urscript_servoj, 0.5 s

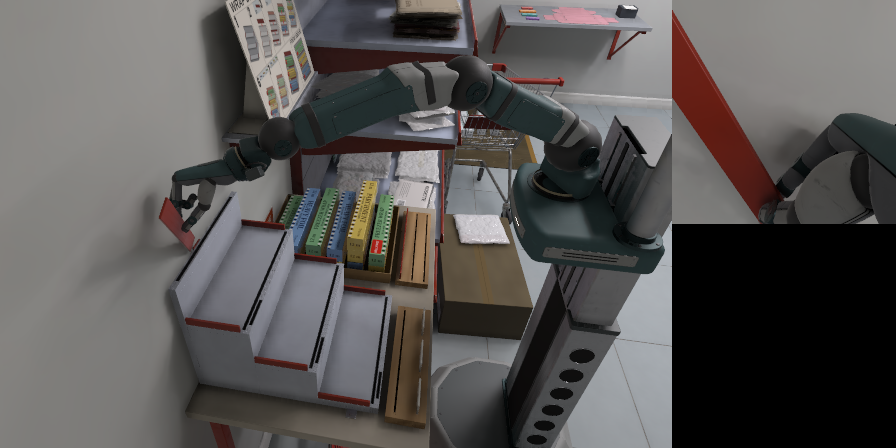R joints -26 53 53 11 31, 807 393 1330, 29 49 -82, 94 -1 33, 0, tips 15 37 125, 17 52 126, 6 44 68. Torso joints 865. Base. Camera 406 985 1845, 15 -77 -62, -98 -18 -1
servoj([-0.4483, 0.9310, 0.9236, 0.1942, 0.5447])
rq_move(255)
set_thumb([0.015, 0.037, 0.125])
set_index([0.017, 0.052, 0.126])
set_middle([0.006, 0.044, 0.068])
set_torso([0.865])
set_base([0.000, 0.000, 0.0000])

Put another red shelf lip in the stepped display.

servoj([-0.4400, 0.9254, 0.9595, 0.1636, 0.5409])
set_thumb([0.016, 0.042, 0.123])
set_index([0.017, 0.049, 0.125])
set_middle([0.006, 0.044, 0.069])
set_base([0.000, 0.000, -0.0005])
